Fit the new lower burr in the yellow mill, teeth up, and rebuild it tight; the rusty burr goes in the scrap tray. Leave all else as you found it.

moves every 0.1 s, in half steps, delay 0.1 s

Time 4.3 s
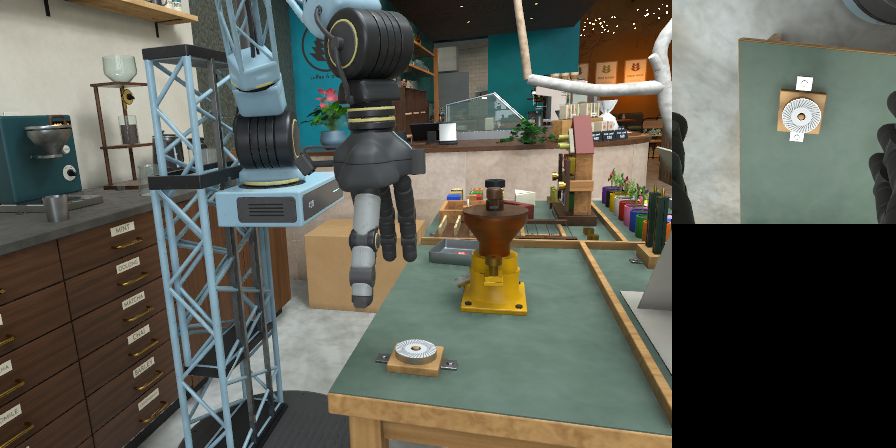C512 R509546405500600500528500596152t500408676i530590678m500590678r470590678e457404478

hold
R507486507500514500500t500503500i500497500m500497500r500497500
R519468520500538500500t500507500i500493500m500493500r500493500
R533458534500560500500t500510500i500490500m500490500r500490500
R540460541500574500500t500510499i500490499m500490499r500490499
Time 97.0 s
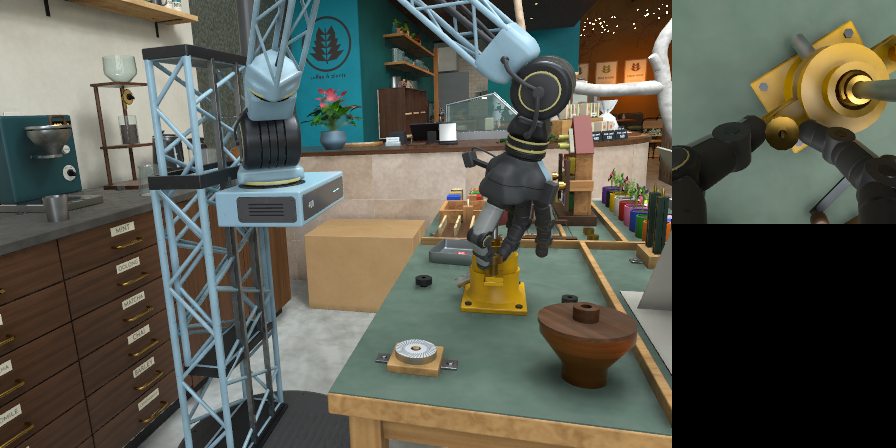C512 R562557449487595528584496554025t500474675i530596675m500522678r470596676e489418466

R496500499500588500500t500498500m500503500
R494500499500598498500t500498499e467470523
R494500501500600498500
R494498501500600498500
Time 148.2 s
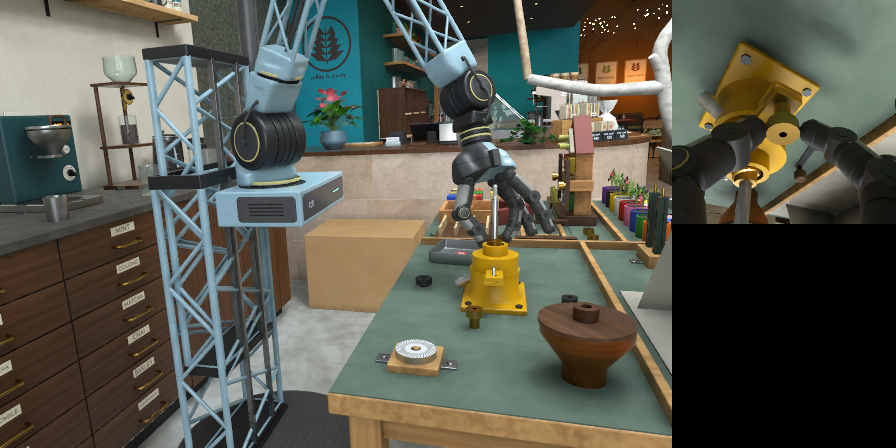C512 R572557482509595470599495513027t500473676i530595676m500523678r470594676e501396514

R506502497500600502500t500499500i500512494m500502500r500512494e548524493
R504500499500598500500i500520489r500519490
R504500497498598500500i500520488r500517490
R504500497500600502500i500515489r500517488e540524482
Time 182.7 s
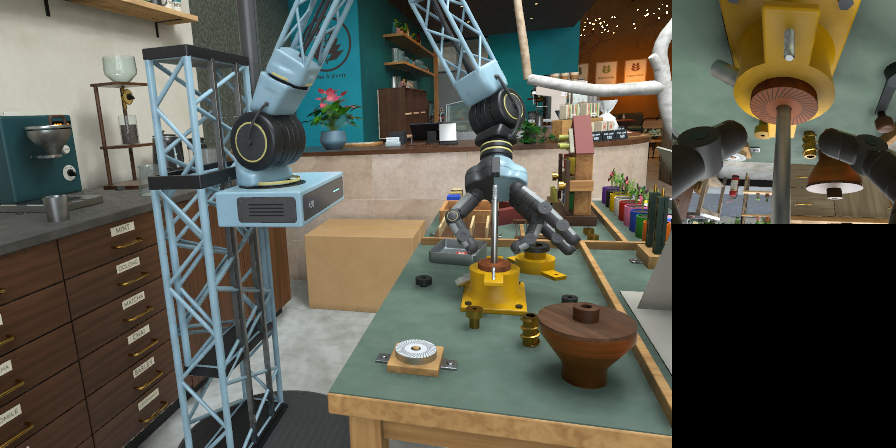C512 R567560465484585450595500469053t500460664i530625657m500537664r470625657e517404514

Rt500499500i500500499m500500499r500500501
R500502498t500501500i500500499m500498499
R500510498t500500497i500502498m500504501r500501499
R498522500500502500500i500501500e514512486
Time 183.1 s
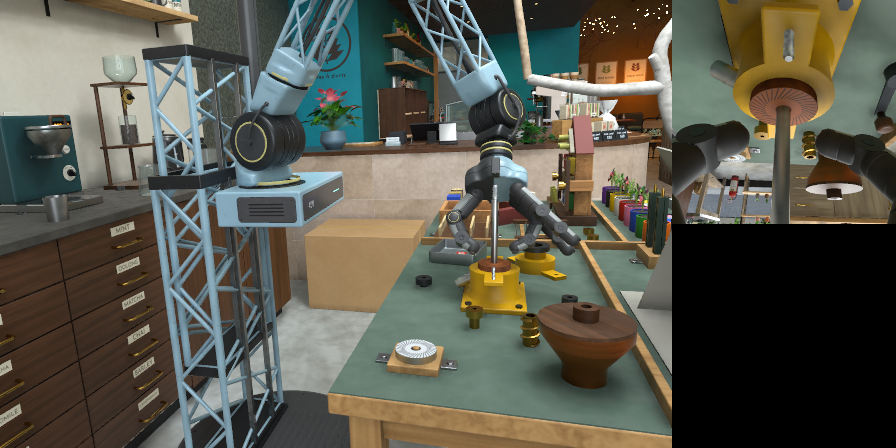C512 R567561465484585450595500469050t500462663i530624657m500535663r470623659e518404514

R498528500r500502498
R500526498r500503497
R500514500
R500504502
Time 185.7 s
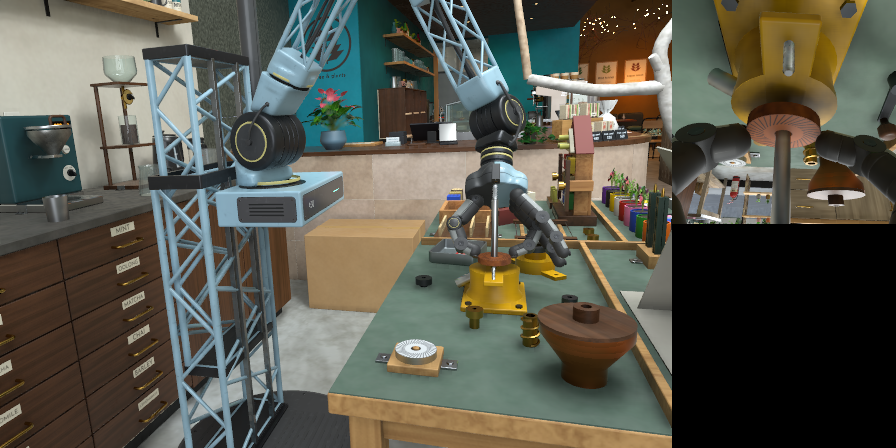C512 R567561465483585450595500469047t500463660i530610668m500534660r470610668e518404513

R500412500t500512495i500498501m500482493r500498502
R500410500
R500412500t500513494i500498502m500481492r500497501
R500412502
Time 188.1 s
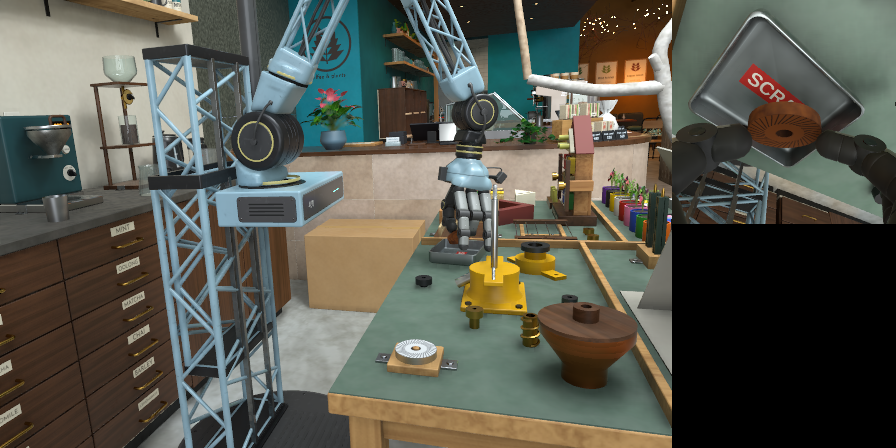C512 R566569532486599497518500402047t500464660i530595676m500534661r470596675e518400528

R500498498502500498500
hold
hold
R497512506500496500500
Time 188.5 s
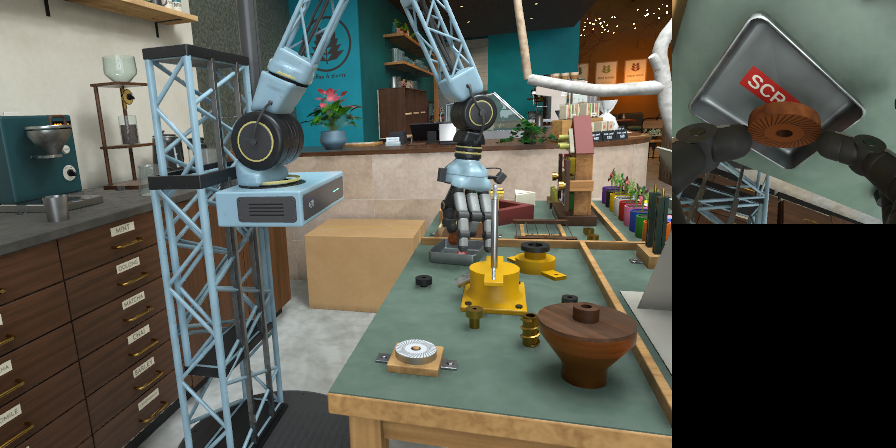C512 R566569532487599498518500402047t500464660i530595676m500534661r470595676e518400528

R494528513500494500500e524514497
R495534509500494500500e527518494
R498530502500498500500
R500522500
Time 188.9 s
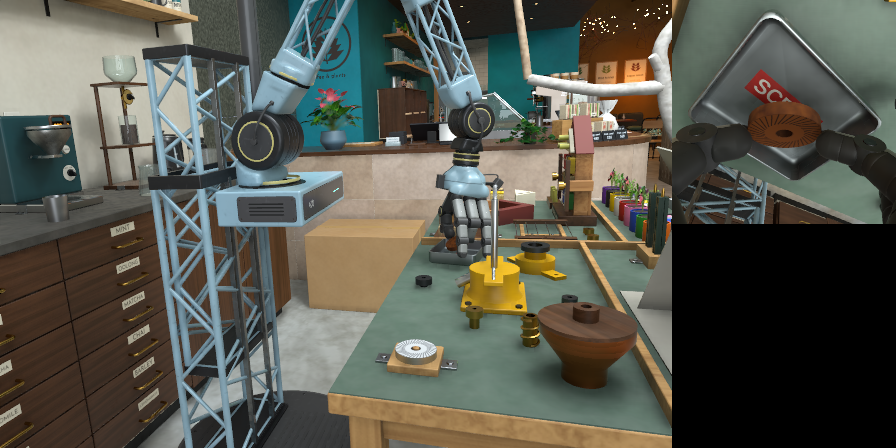C512 R565575534487599497521500402047t500464660i530595676m500534661r470595676e523404527

R500518500
R500510500
hold
hold
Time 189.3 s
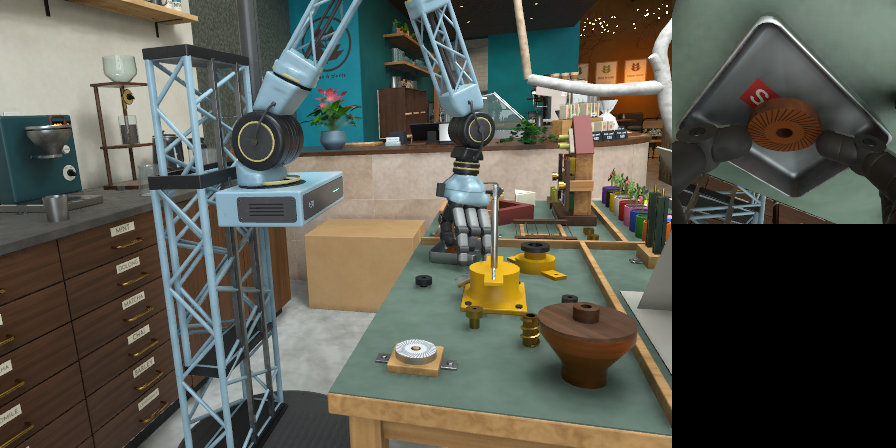C512 R565578534486599497521500402047t500464660i530595676m500534661r470595676e525405527

R500500500t500516493i500499500m500474489
Rt500506498i500499500m500491497
Rt500500501i500501500m500500501
Rt500499502i500501500m500501502
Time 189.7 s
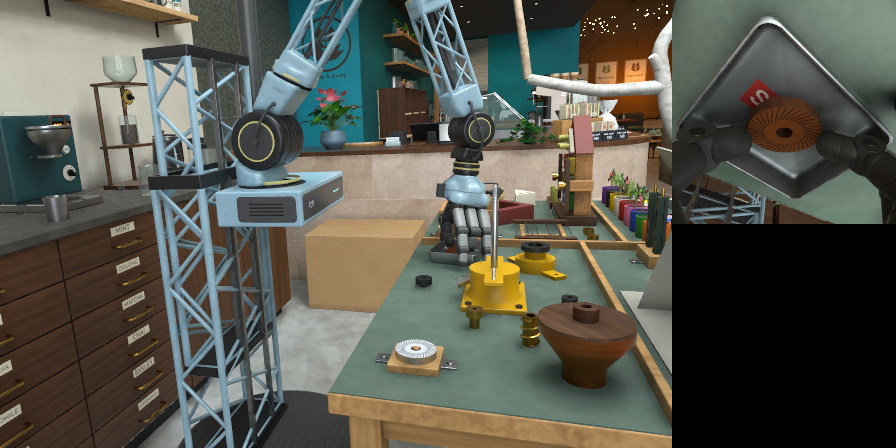C512 R565578534486599497521500402047t500464660i530594676m500534661r470595676e526405527

Rt500499501
Ri500506497r500507497
Rt500499500i500516491m500501501r500516492
R500494500t500498500i500522486r500517491
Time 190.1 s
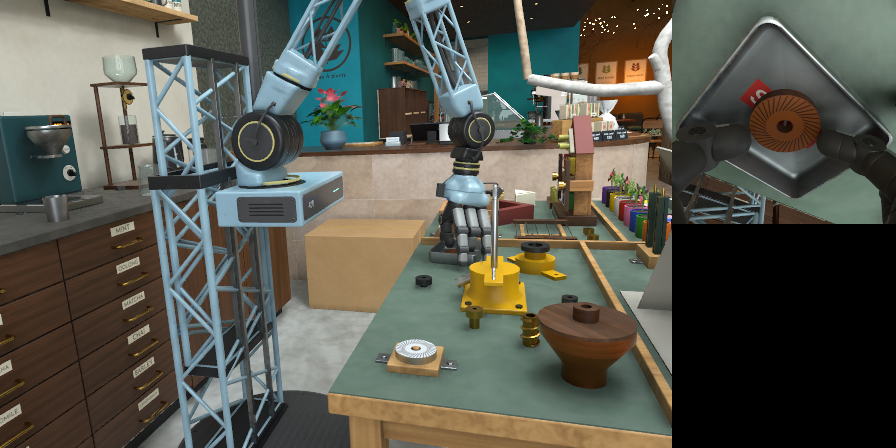C512 R565578534487599497521500402049t500463661i530599675m500535663r470599674e525405527

R500470500i500519487m500501500r500516490
R498442498500498500500t500499500i500514490m500501500r500514490
R497410492498494502500i500508493r500511491
R496388484499490506500i500505496r500507494
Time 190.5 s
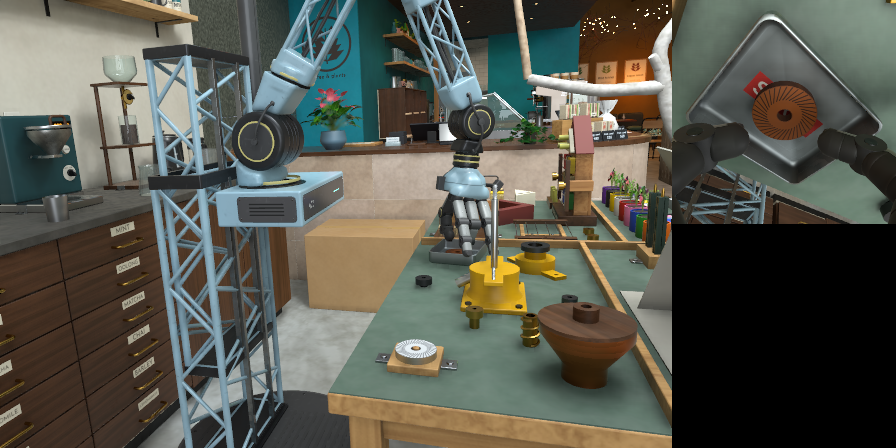C512 R565572534487599497522500402052t500461661i530620661m500536664r470617664e520401528

R490380471499484506500r500504496
R483386454499482508500
R476398433497480510500
R472414415497478510500
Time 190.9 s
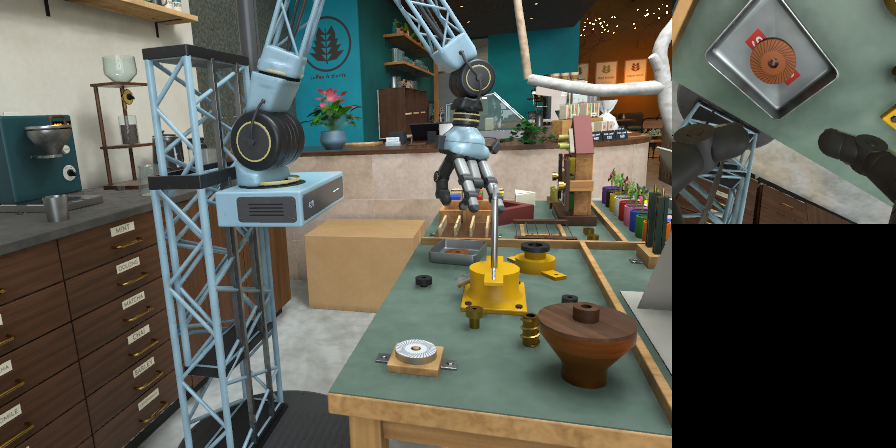C512 R563545526483598494533500406052t500461661i530625657m500537664r470624657e495390532

R466434400497478510500
R462450390495476511500
R460466384493474511500
R457480383493474511500
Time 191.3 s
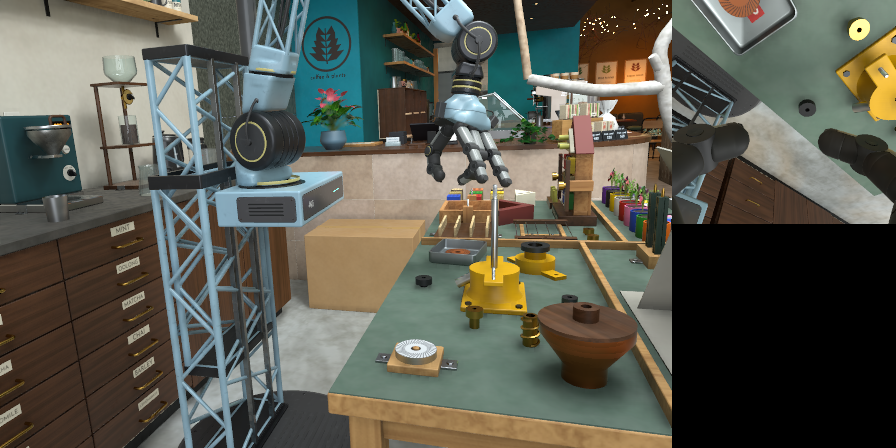C512 R555532504479597488549500413052t500461661i530625657m500537664r470624657e485387532

R457492381491474511500
R459502379491474509500e498504472
R459510380491472509500
R459516380489472510500
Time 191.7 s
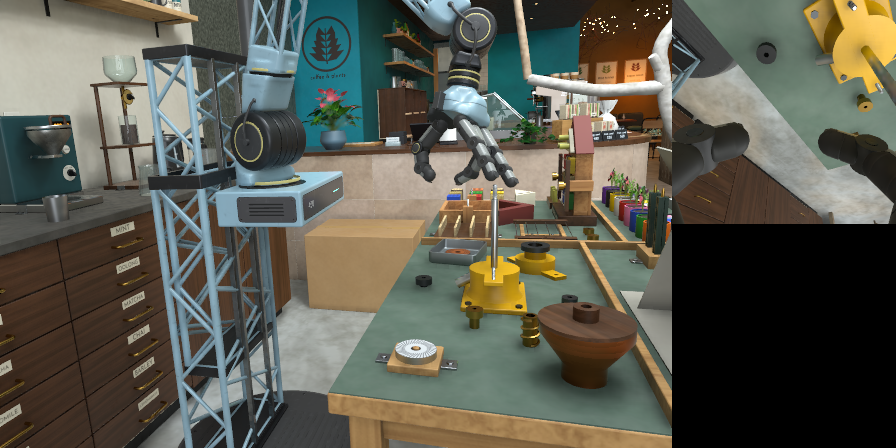C512 R546530479475595480564500424052t500461661i530625657m500537664r470624657e484388527

R459524382489472510500
R459530382489472508500
R459536382489472506500
R460540384489472506500
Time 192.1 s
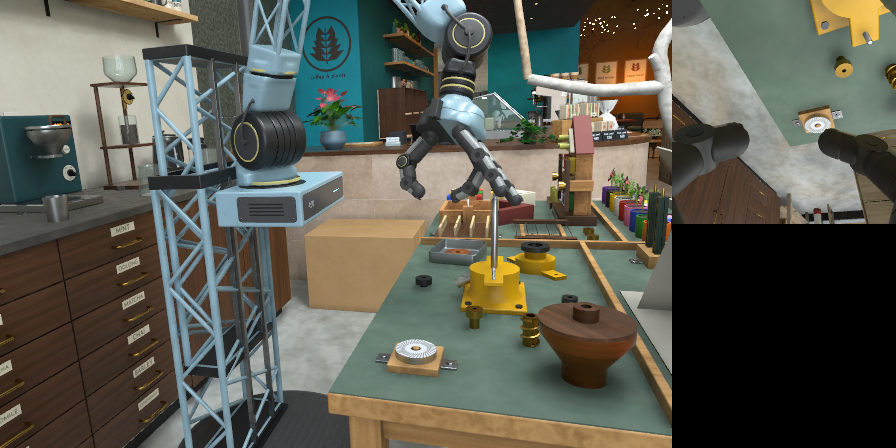C512 R539535457475592470577501436052t500461661i530625657m500537664r470624657e487390522

R460548388489474506500
R461554390489476506500e526524438
R463562392491478505500e529530433
R463568396490478503500e535536433
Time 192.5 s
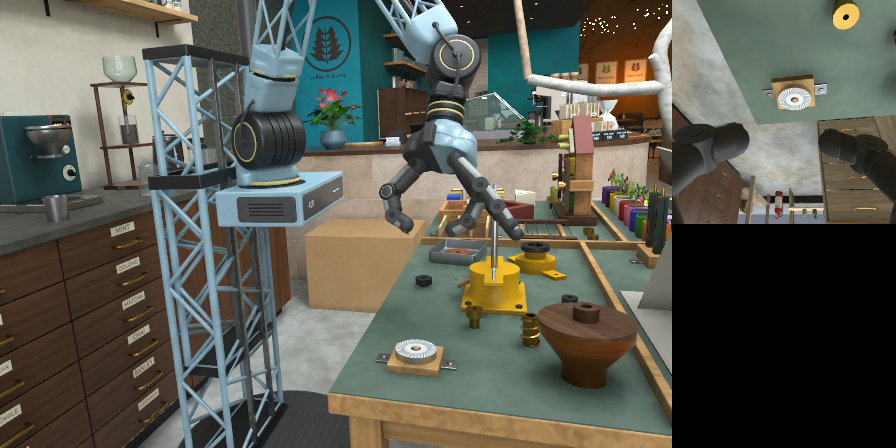C512 R531544433477589460587500451052t500461661i530625657m500537664r470624657e491394510

R467580406490478503500
R471586419492482501500
R480586442494486501500
R487576467494490501500
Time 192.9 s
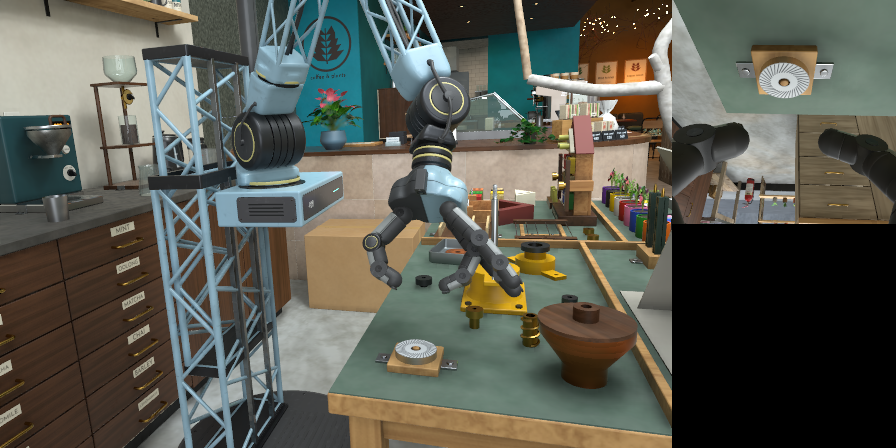C512 R524560413481586453593501464052t500461661i530625657m500537664r470624657e500402496

R494546487496494501500
R500518498
hold
hold
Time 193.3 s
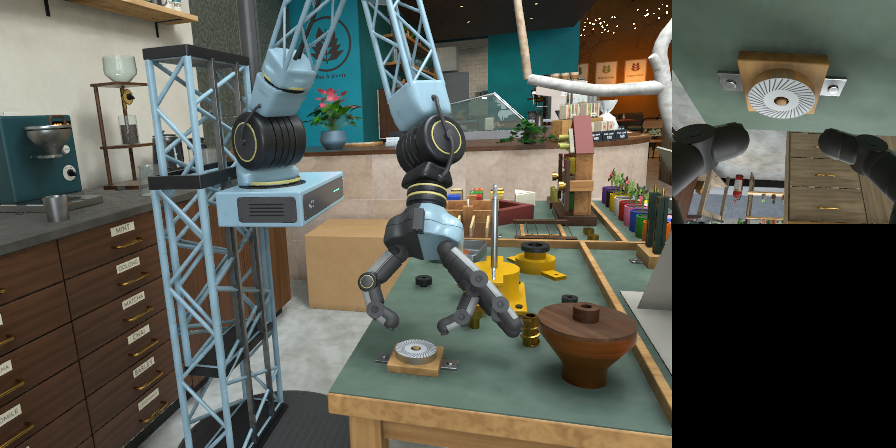C512 R522570409483585450595500468052t500461661i530625657m500537664r470624657e508409490

hold
hold
R498518500
R496534501e520520483
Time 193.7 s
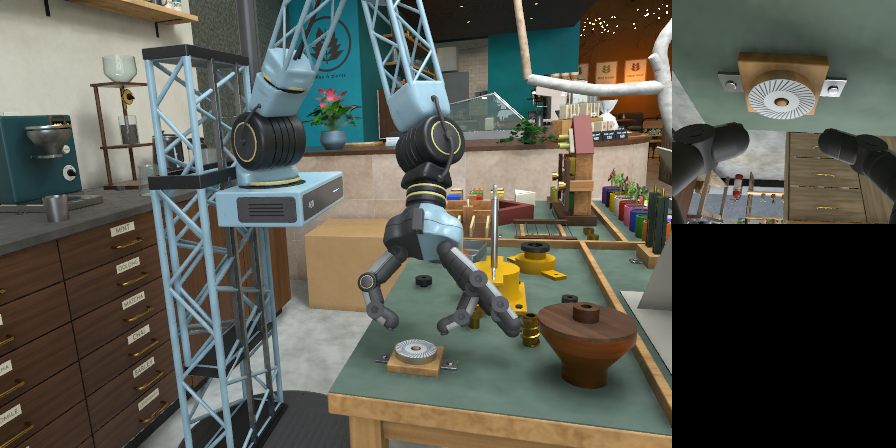C512 R523570409483585450595500468052t500461661i530625657m500537664r470624657e509410490

R498538500e520522481
R498530500e516518484
R500516502
hold
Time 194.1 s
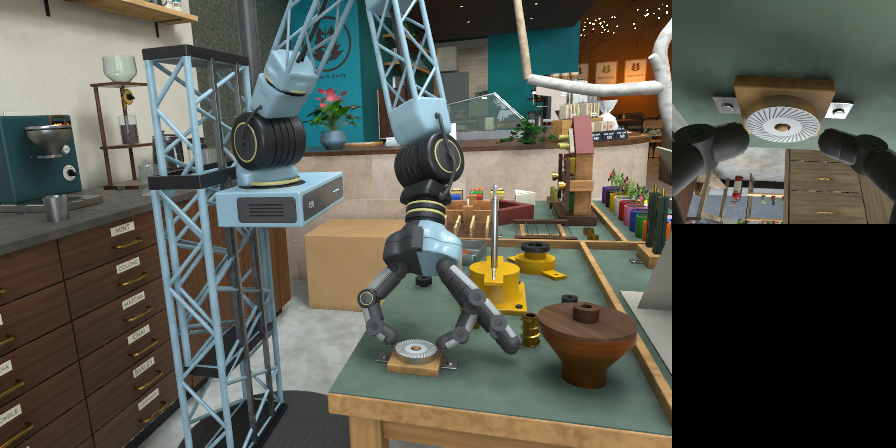C512 R522577409483585450595500468052t500461661i530625657m500537664r470624657e512413487

hold
hold
R498500500t500502497m500498497
R498500500t500500499m500495496
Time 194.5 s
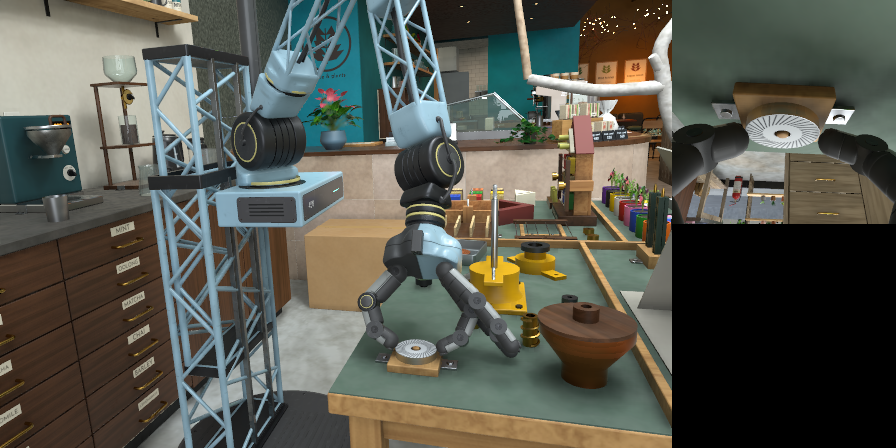C512 R522578409483585450595500468052t500461661i530625657m500537664r470624657e513414487

hold
Rm500496499
Rt500503500m500495499r500499501
Rt500512497i500496503m500484494r500495504
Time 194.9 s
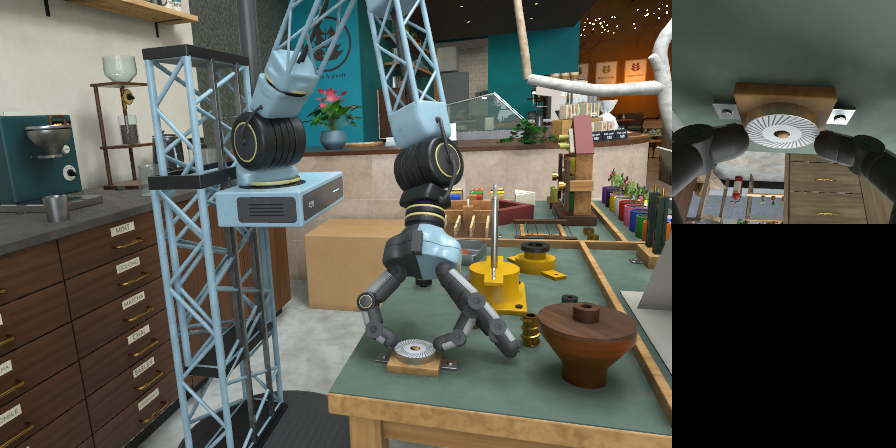C512 R522578409483585450595500468047t500461660i530625657m500532661r470624657e513414487

Rt500520493i500493506m500473487r500493506
Rt500522492i500492506m500470484r500492506
Rt500522490i500492506m500468482r500492506
Rt500522488i500492506r500492506
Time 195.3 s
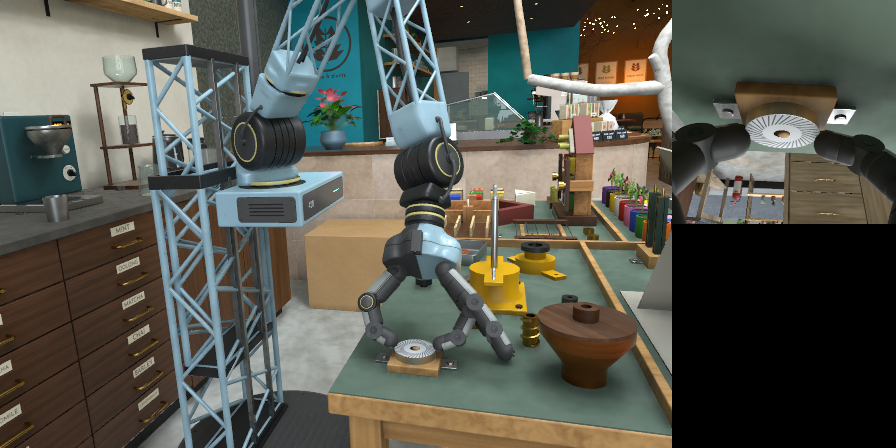C512 R522578409483585450595500468047t500462660i530617663m500533661r470617663e513414487

R500500500i500492505m500468483r500492505
R500498500i500492505r500492505
R500496500i500492505r500492505
R500494500i500492505r500492505
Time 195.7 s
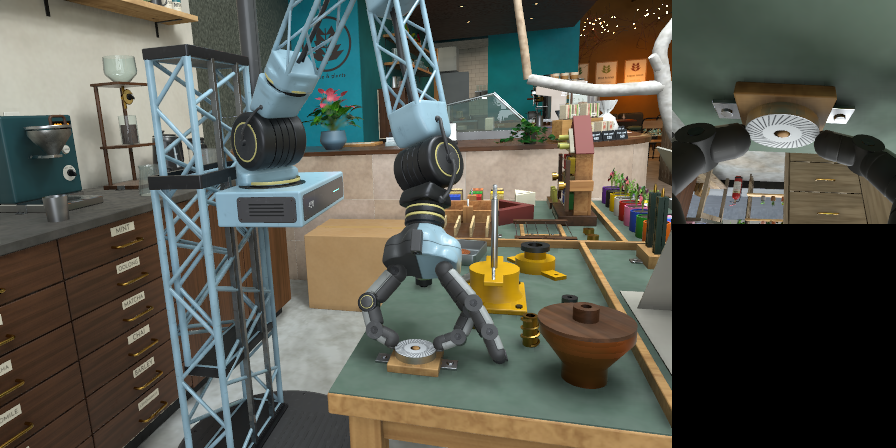C512 R522577409483585450595500468047t500463660i530609669m500533661r470606670e513413487

R500492500i500492505r500492504
R500486500i500492505r500491504
R500466502
R505442507
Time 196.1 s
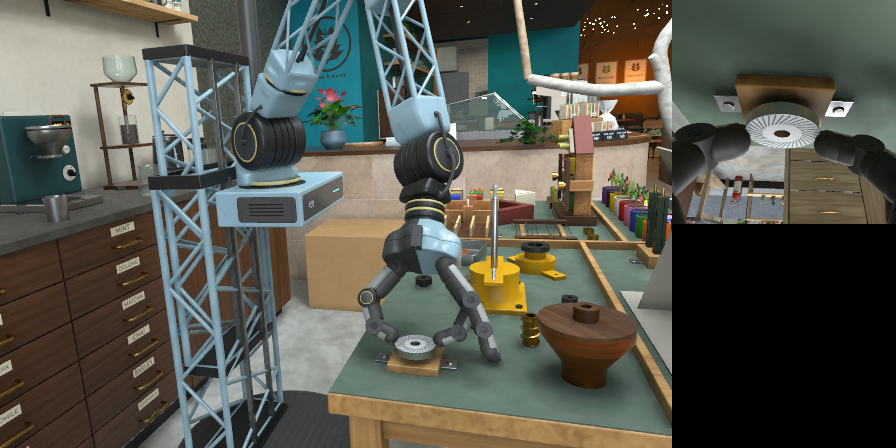C512 R522574409483585450595500468047t500463660i530600675m500533661r470596675e510411489

R520418526
R536408543
R549404560
R556406569
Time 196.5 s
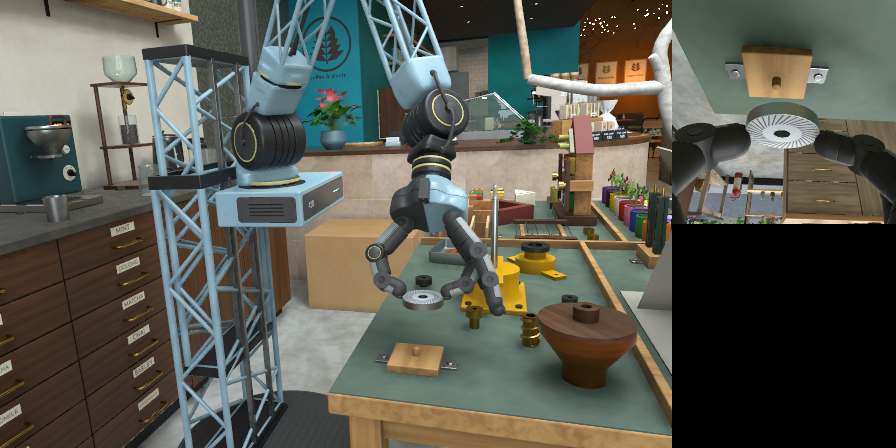C512 R529556417484585450595500469047t500463660i530599675m500533661r470595675e500400502

R561410576500500500500
R566416582
R570422585
R573428587
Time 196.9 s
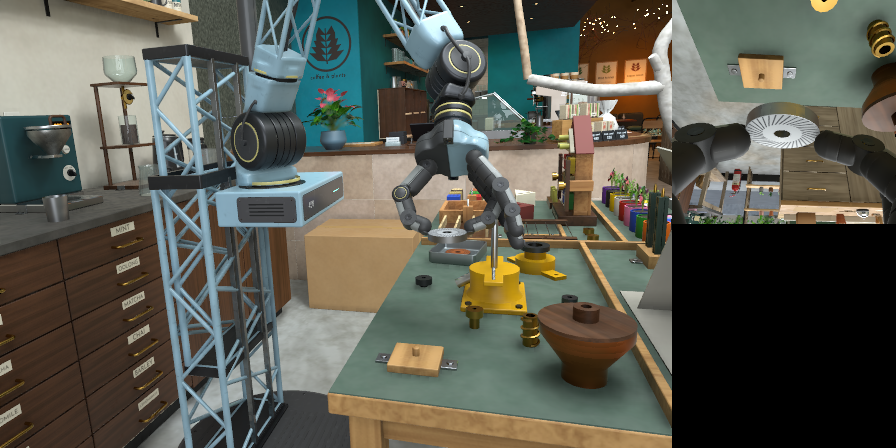C512 R542538434484585449595500469047t500463660i530599675m500533661r470595675e492392516

R575436590
R578446594
R578458594e503496524
R575472589
